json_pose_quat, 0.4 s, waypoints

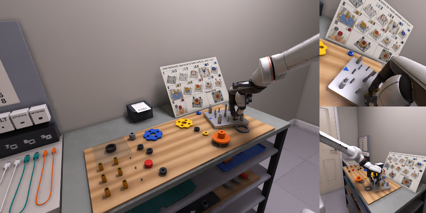R 516 -304 859, 5 -3 -100, 82 -57 6, 0, tips 22 51 176, 23 80 178, 9 64 89, -15 61 79, -31 60 72. Base. Camera 187 414 1257, 71 -56 -42, -65 -76 -8
{"arm": {"position": [0.516, -0.304, 0.859], "rotation": [0.026, 0.886, 0.463, 0.016], "gripper": 0.000, "thumb": [0.022, 0.051, 0.176], "index": [0.023, 0.080, 0.178], "middle": [0.009, 0.064, 0.089], "ring": [-0.015, 0.061, 0.079], "little": [-0.031, 0.060, 0.072]}, "base": [0.000, 0.000, 0.000]}

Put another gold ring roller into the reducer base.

{"arm": {"position": [0.516, -0.304, 0.866], "gripper": 0.004, "thumb": [0.023, 0.047, 0.176], "index": [0.023, 0.083, 0.178], "ring": [-0.015, 0.062, 0.079]}}
